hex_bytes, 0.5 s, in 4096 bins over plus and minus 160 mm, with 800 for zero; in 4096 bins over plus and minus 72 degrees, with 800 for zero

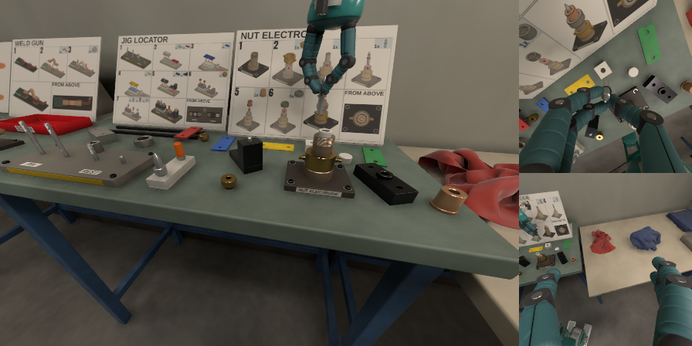R 355 -194 -132, 34 59 74, 91 -2 -40, 126, tips 0 -75 146, 12 74 147, -12 74 147. L 122 34 388, 0 100 2, 66 1 -75, 0, tips 0 10 145, 12 -11 147, -12 -4 145. Base. Head 37 31. Camera 181, 0 52 85, 100 0 0

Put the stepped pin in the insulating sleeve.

800800800800800800000800800800800800800800800800449ACC74581E811802FFF800800800800800800800800800800800800800800
